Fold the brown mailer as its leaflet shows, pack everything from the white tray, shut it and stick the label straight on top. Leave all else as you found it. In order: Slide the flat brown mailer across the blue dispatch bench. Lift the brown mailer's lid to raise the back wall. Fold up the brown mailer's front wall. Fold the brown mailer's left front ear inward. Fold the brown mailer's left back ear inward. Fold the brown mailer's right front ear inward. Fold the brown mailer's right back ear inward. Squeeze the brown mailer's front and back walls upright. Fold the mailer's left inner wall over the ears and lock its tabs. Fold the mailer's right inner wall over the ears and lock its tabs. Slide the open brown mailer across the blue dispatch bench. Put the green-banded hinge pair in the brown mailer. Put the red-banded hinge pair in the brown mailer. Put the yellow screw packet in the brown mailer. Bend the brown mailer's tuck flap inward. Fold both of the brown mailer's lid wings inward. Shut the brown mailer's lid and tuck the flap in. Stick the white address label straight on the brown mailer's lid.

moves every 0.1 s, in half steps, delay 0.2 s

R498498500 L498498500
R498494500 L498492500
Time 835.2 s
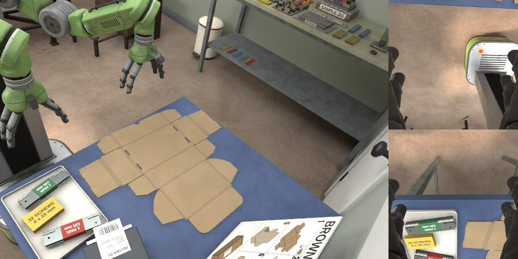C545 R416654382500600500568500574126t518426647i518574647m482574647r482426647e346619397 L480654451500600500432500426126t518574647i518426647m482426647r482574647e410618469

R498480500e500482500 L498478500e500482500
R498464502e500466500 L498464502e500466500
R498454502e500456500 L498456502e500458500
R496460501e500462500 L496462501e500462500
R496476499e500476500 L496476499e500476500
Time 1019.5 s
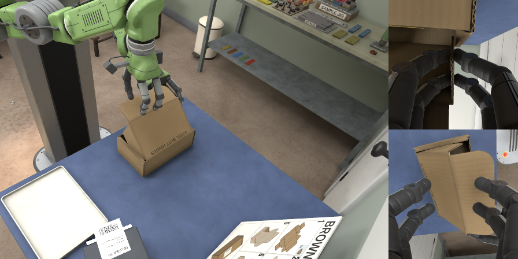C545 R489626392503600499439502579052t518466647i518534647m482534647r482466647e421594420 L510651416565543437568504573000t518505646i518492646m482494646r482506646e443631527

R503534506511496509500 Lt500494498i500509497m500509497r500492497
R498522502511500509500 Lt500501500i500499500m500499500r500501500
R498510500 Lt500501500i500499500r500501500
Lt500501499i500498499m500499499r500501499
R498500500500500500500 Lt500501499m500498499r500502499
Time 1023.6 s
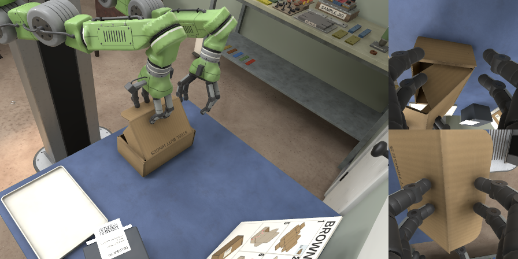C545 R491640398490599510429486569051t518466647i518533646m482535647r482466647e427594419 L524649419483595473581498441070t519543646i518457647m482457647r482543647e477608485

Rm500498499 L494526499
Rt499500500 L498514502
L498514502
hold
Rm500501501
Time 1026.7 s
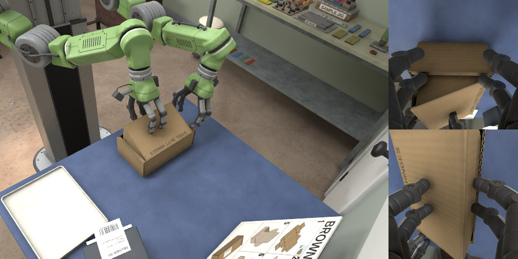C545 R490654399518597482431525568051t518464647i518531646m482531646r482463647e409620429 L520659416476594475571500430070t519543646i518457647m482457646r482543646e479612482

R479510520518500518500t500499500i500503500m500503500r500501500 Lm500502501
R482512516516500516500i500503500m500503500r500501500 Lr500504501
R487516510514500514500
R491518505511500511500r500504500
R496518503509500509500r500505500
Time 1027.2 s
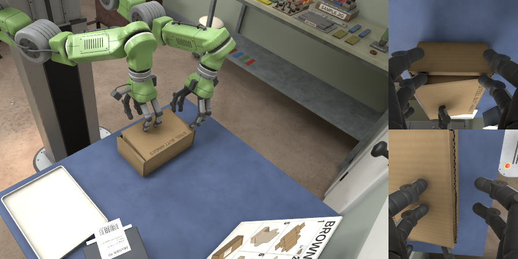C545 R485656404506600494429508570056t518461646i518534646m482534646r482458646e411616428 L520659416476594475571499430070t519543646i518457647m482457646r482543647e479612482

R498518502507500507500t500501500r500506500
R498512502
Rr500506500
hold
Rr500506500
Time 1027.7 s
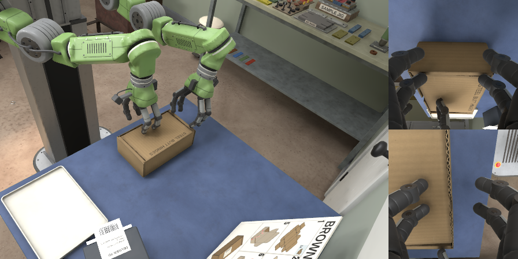C545 R485658404501600500429501570056t518462646i518534646m482534646r482459646e413614427 L520659416476594475571499430070t519543646i518457647m482457646r482543647e479612482

hold
hold
R498480502t500496499i500508500m500507500r500498500 L498488502t500505500i500494500m500495501r500510500
R498454502t500488500i500514501m500514501r500491501 L498460502t500511500i500489500m500488501r500518500
R500432500t500484500i500518501m500518501r500483501 L498436500t500512500i500488500m500486500r500517499
R498434502t500487500i500515500m500515500r500484500 L496432501m500491499r500506499
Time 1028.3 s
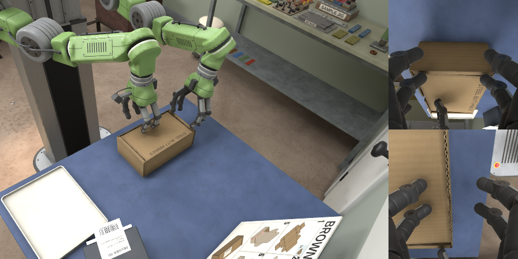C545 R484656404500600500429500570063t518460646i518538646m482538646r482461646e413613427 L520657416476594475571500430076t519546647i518454647m482455647r482548647e479612482

R496456501t500493500r500491499 L496456503m500497499r500499500
R496482501 Lr500496500
Rr500499500 L498498502
hold
hold
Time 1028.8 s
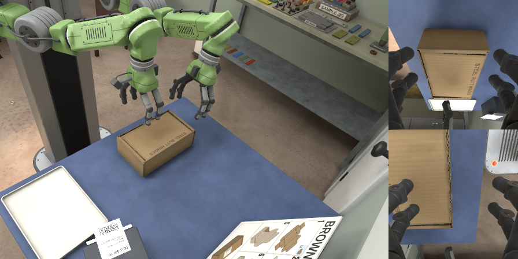C545 R484645404500600500429500570095t518444646i518556647m482555646r482445646e414605427 L520647416476594476572500430096t519556647i518444647m482444647r482557646e479605482

hold
Rt500499500i500501500m500502500r500499500
Rt500494501i500506501m500506501r500495501
Rt500488501i500512501m500512501r500488501
Rt500488501i500515500m500515500r500485500
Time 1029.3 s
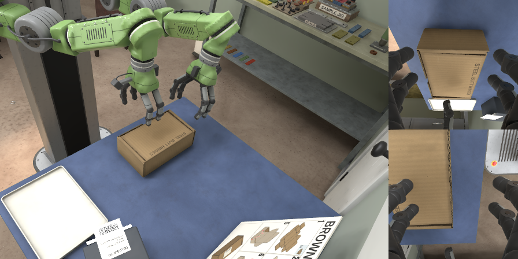C545 R484646404500600500429500570097t518443647i518556647m482556646r482444647e414605427 L520647416476594476572500430096t519556647i518444647m482444647r482556646e479605482

Rt500489499i500511499m500512499r500488499
Ri500506499 L498500500
Rm500502500r500498500
hold
hold
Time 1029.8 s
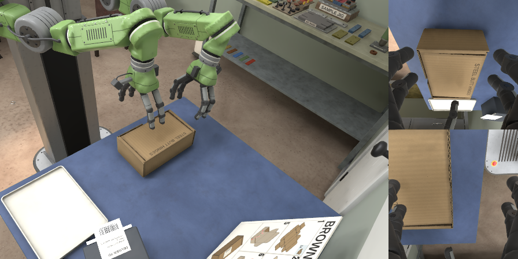C545 R485646404500600500429500570126t518427647i518573647m482574646r482426646e414605426 L520647416476594476572500430096t519556647i518444647m482444647r482556646e479605482

R486496480501528490500t500508500i500494500m500494500r500506500 L509498491502500498500t500506500i500494500m500494500r500506500
R475492459503556480500t500513500i500488500m500488500r500512500 L521500478502500496500t500511500i500488500m500489500r500511500
R467490445505572476500t500512500i500488500m500489500r500511500 L528500471505500495500t500513500i500484500m500484500r500516500
R466492447505572476500t500508500i500489500m500489500r500511500 L526500473505500495500t500516497i500483497m500483497r500517497
R466492447503572476500t500505500i500489500m500489500r500511500 L526498473505500495500t500514496i500485495m500484495r500516495
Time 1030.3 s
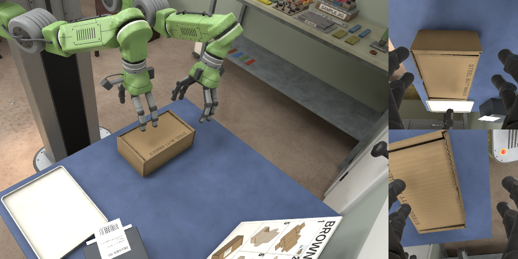C545 R482645399509600500448504586112t518437647i518565647m482565647r482435647e410607426 L523647413477595477571500430113t519565647i518436647m482436647r482564647e481605480

R468490450503572476500t500504500i500488500m500489500r500511500 L527500475505500495500t500511496i500490495m500490495
R470490452503572476500t500505500i500489500m500489500r500511500 L527498475503500494500t500507497
R470492452505570476500t500507500i500488500m500489500r500511500 L528500473503500494500
R468492450503572476500t500508500i500488500m500489500r500511500 L528500473503498494500t500500499
R470492450503572476500t500508500i500488500m500489500r500511500 L528500473505498495500
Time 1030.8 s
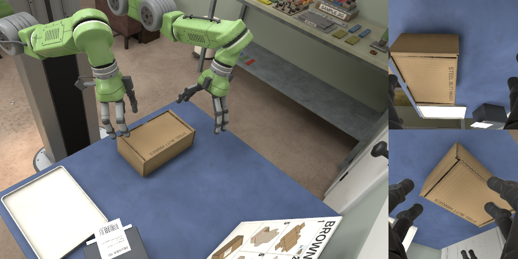C545 R475643385528596492511505599086t518446647i518548647m482549647r482451647e397611427 L531647406481596481571501430126t519583642i518418642m482418642r482583642e487602472

R470492452503572476500t500508500i500488500m500488500r500512500 L527498475505500495500
R470492452503570476500t500509500i500488500m500488500r500512500 L525498477503500494500
R470490452503572474500t500509500i500488500m500488500r500512500 L516498486501500494500
R472492452503572474500t500511500i500489500m500487500r500513500 L505500495
R472492452503572476500t500512500i500494500m500494500r500506500
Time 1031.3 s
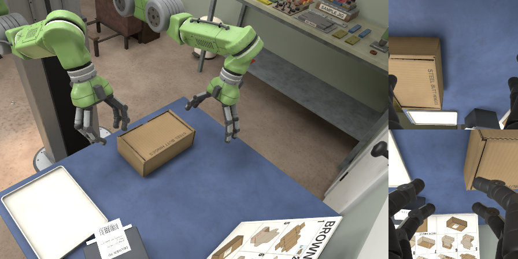C545 R467640372537589474568493573054t518459647i518530647m482531647r482469647e389615431 L538648400484598485572501430126t519582641i518417642m482417641r482583642e493598464

R474492452503570476500t500512500i500496500m500494500r500506500 L498498502500500500500
R478494449506570472500t500509500m500498500r500502500
R485498448506568469500t500505498i500489497m500488497r500511497
R493502447505566462500t500502500i500499500m500499500r500501500
R501508448505564458500t500503499i500497499m500496499r500504499
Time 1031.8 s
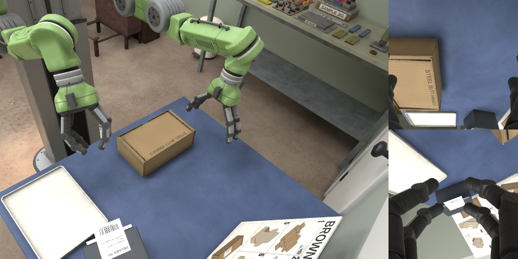C545 R461639358534582455594471519028t518476647i518521647m482521647r482479647e386616433 L538648399485598485571500430126t519582641i518417642m482417641r482583642e494598463

R511512447506560452500t500510498i500490496m500489496r500511496
R519518446505554448500t500502501i500503501m500503501r500497501
R525522447503552444500t500499501
R529524447501550442500r500492502
R531522447501550442500 L498498502
